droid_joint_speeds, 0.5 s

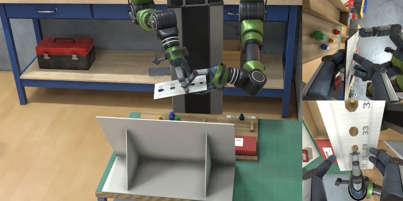R joints -16 -9 119 2 -69 -155, 450 -67 199, -2 31 -95, -100 3 3, 81, tips 0 -50 146, 12 48 147, -12 48 147. L joints -6 4 65 112 -93 71, 443 -54 178, -5 -95 -31, 1 -31 95, 0, tips 0 8 144, 12 -6 146, -12 -6 146. Torso joints 816. Base. Camera 2076 -109 1074, -86 -5 -50, -2 100 -7

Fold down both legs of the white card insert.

[0.00, 0.00, 0.00, 0.00, 0.00, 0.00, 0.53, 0.000, 0.013, -0.002, 0.000, -0.012, -0.001, 0.000, -0.010, -0.001, 0.00, 0.00, 0.00, 0.00, 0.00, 0.00, 1.00, 0.000, 0.002, 0.003, 0.000, 0.000, 0.000, 0.000, 0.000, 0.000, 0.000, 0.000, 0.000, 0.000]
